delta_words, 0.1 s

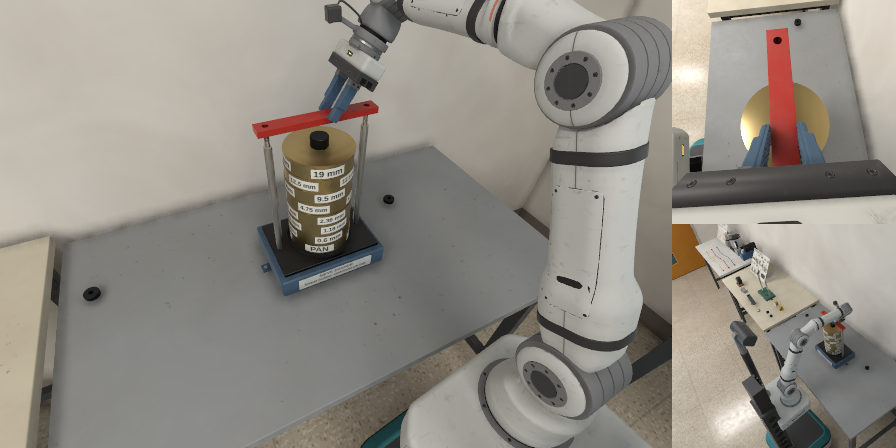R -2 325 643, -48 84 -24, -44 1 90, 31. Base. Camera 1489, 2 70 71, 100 -3 0

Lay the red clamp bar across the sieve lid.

R right 1 down 5 tipaway 0 close 22
